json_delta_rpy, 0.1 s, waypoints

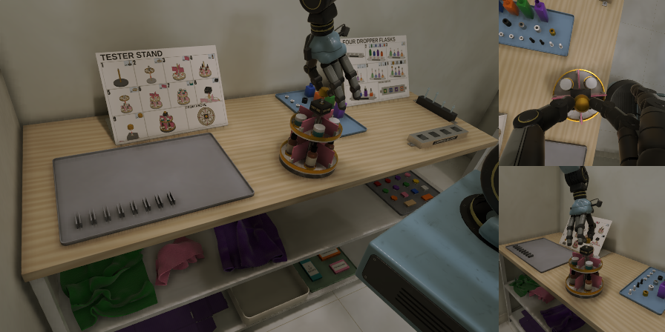R 645 -203 278, -7 -32 -95, -100 4 6, 24, tips 0 -24 175, 30 95 176, 0 23 177, -30 95 176. Camera 40 601 684, 60 -53 -60, -60 -79 10

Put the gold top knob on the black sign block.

{"arm": {"position": {"x": -0.2, "y": -0.4, "z": -5.1}, "rotation": {"roll": 0.1, "pitch": -0.1, "yaw": 0.3}, "grip": 0.06, "thumb": {"thumb_x": 0.0, "thumb_y": 28.3, "thumb_z": -12.5}, "index": {"index_x": 0.0, "index_y": 0.2, "index_z": -0.3}, "middle": {"middle_x": 0.0, "middle_y": -43.6, "middle_z": -23.5}, "ring": {"ring_x": 0.0, "ring_y": 0.4, "ring_z": -0.2}}}
